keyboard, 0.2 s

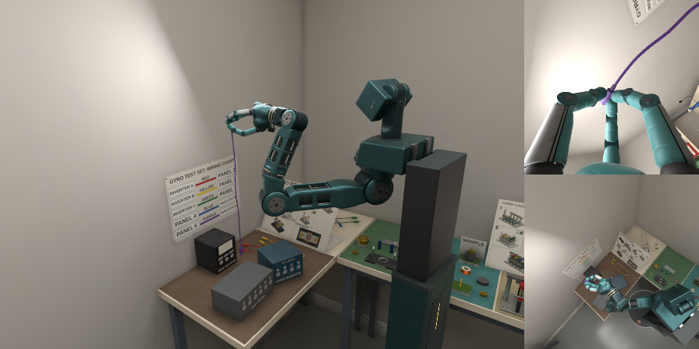R -117 180 1119, -95 18 24, -16 36 -92, 7, tips 0 -17 152, 8 4 149, -8 5 149. Base. Camera 867, -1 31 95, 100 4 0

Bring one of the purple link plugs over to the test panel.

> a4 f29 s1 i1 e4 l6 x7
